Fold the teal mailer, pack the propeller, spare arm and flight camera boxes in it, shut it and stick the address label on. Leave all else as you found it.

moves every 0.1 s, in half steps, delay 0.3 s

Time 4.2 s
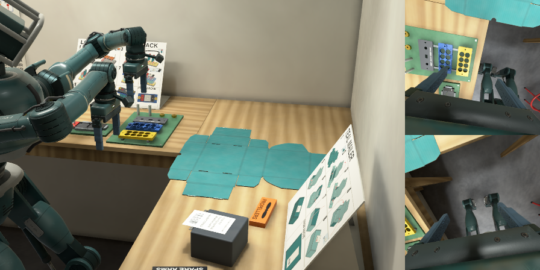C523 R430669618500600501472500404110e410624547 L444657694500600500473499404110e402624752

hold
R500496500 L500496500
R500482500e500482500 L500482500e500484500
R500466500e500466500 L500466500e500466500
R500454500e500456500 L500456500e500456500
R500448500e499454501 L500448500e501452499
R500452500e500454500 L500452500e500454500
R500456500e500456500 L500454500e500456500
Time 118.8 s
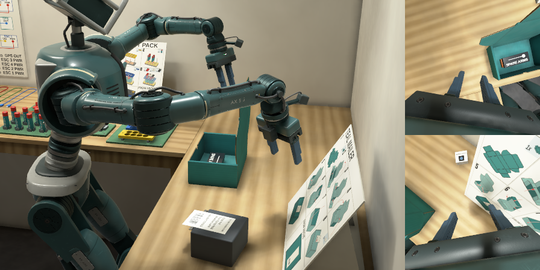C523 R557658563527594521562500422072e476608518 L526649696527595485437505422038e451606750

B500484556
B500482565
B500480570
B501479573
B501479575
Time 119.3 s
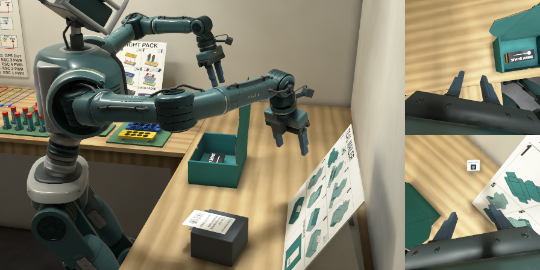C523 R566658581523594525574500433072e495608525 L513649708529595489450505413038e428606749

B501480573
B501481569
B500482563
L501500499501500501500 B500485552
B500489541
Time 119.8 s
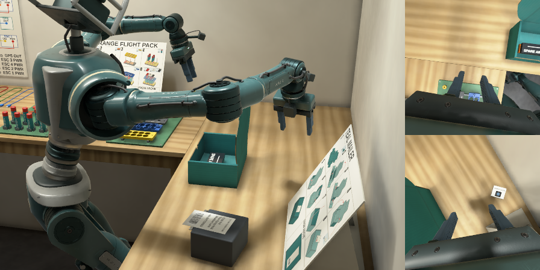C523 R573658619515594531591500458072e520608543 L485649725531595498478505402038e395606740

B500492529
B500496515
hold
hold
hold
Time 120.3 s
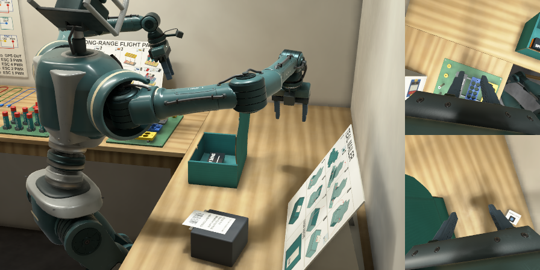C523 R572658637510594532596500470072e531608554 L471649730530595503492505400038e380606732

hold
hold
R513512485500508500503
R530526470499516501504
R547538451499526501500
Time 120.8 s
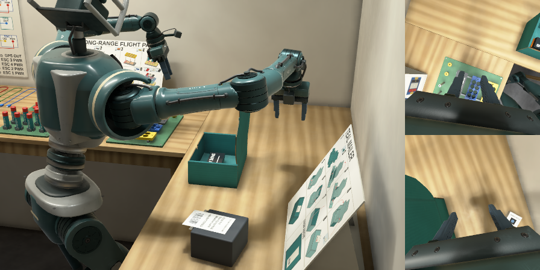C523 R572658637510594532596500470072e530608554 L471649730530595503492505400038e380606732

R562546438499534499500
R568546429499538499500
R571546429501538499504e499512484
R571546429501536499500
R567546433501536499500
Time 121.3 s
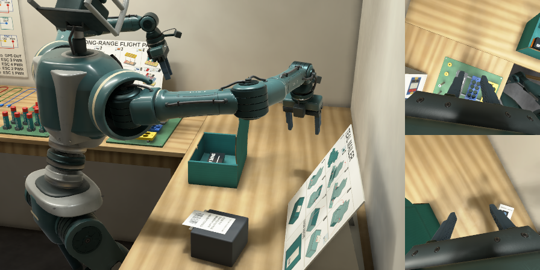C523 R586668624518594528585499447076e530613549 L471649730530595503492505400038e380606732

R558556442501538499500
R549562453501536499500
R533558467501528501500
R516546482501520501503
R506526495500512500500
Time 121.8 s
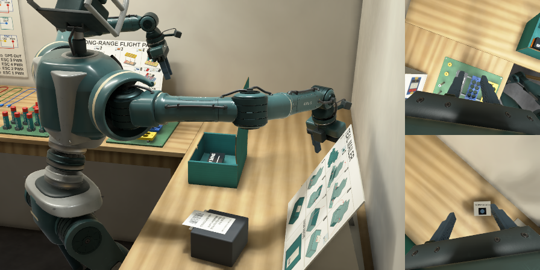C523 R603684606528594520560499420080e530618547 L471649730530595503492505400038e380606732

R501508499
hold
hold
hold
hold
R497512497
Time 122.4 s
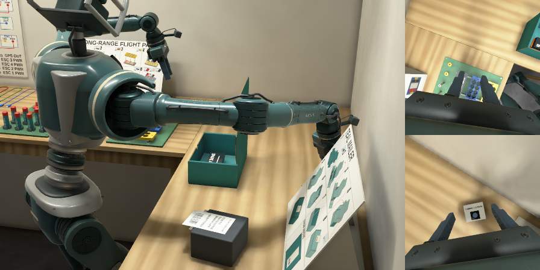C523 R604689604529594518554500416083e531621549 L471649730530595503492505400038e380606732

R496526496500502500497
R496544496500502500496
R497552497e501516507
R499548499
R499538499
R500528500
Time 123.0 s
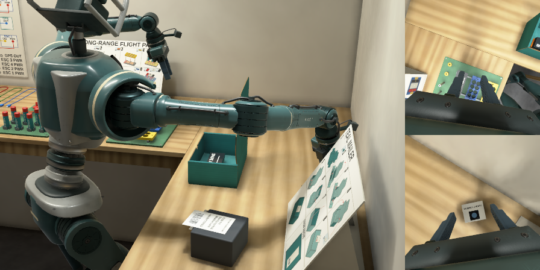C523 R604697603529594518553500415079e531624549 L471649730530595503492505400038e380606732

R500518500
R499508501
hold
R500500500
R501500499500500500497
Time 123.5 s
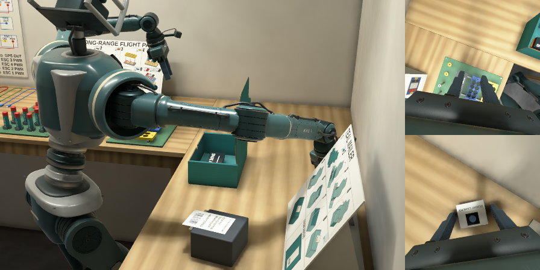C523 R603703603529594518553500415079e531627550 L471649730530595503492505400038e380606732

hold
hold
R500500500500500500497
hold
R500500500500500500497
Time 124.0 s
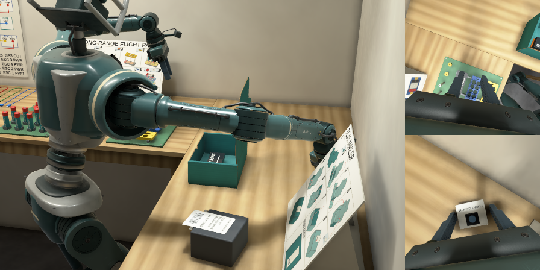C523 R604704603529594518553500415076e531627550 L471649730530595503492505400038e380606732

hold
R500500500500500500497
hold
R500500500500500500497
hold
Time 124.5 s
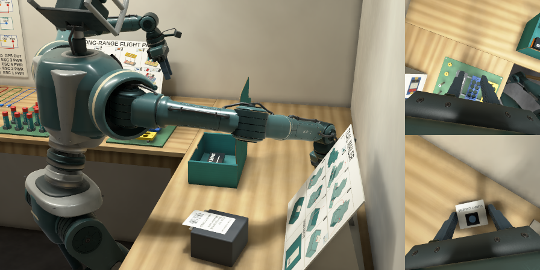C523 R604704603529594518553500415067e531627550 L471649730530595503492505400038e380606732

R500500500500500500497
hold
R500500500500500500497
hold
R500500500500500500497
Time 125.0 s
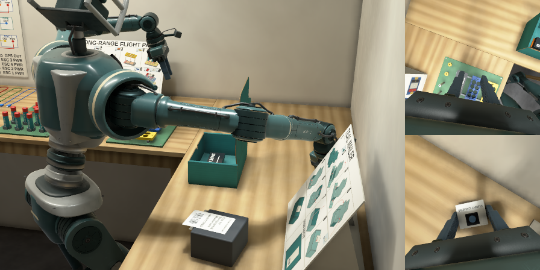C523 R604704603529594518553500415061e531627550 L471649730530595503492505400038e380606732

hold
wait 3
R500480500
R499456501
R498432504500502500500
R500416506499504499500
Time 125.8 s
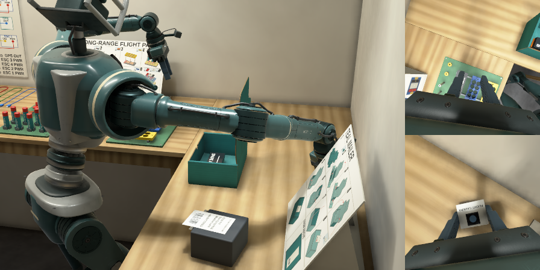C523 R604701603529594518553500415057e531627550 L471649730530595503492505400038e380606732

R492408512496504498500e498452491 Le500502500
R481410518494506497500e496448493
R467414514
R456418508499500499500
R447424505
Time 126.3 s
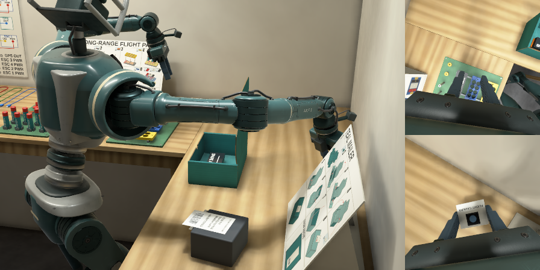C523 R602680606532594515550497414057e530616547 L471649730530595503492505400038e380606732

R442432502503498503500
R448448499504498504500
R460464498505500506500
R479484501
hold
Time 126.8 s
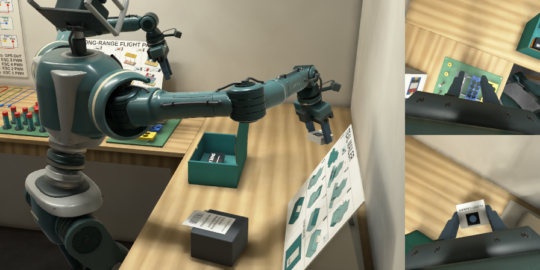C523 R588661607531594516551498414057e527609537 L471649730530595503492505400038e380606732

R500500500
hold
B500500499
B498502493
B496506483
B493509471
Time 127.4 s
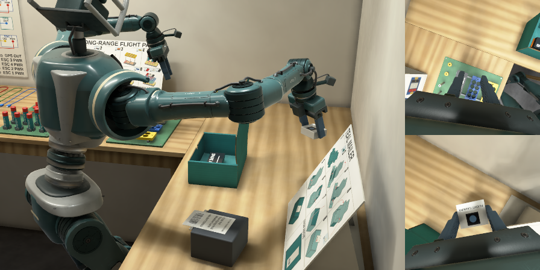C523 R585659607530594517550500414057e526608536 L471649730530595503492505400038e380606732

B490513459
B487517448
B486519439
B485521433
B484523427
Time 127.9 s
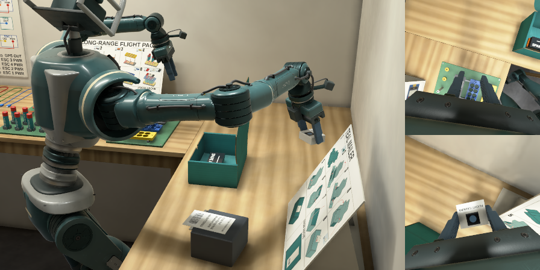C523 R578659587531594514539500408057e510608524 L480649723530595499480505402038e390606737

B483525424
B482525423
B483524425
B484523428
B485521434
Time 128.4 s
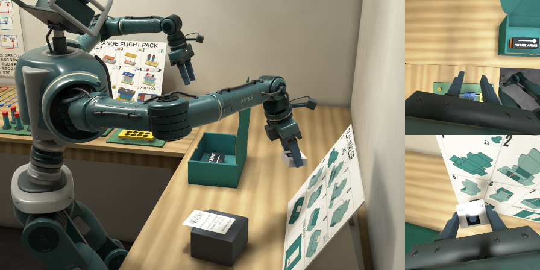C523 R556659552534594506515500401057e471608506 L494649708529595492456505410038e413606744

B486518442
B488516449
B491513459
B493509471
B496505484
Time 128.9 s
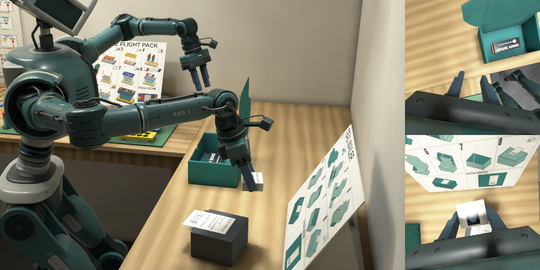C523 R526659523534594497490500400057e433608500 L505649689526595485435505424038e434606745

hold
hold
R498506521 B500500500
R492508548
R488506576
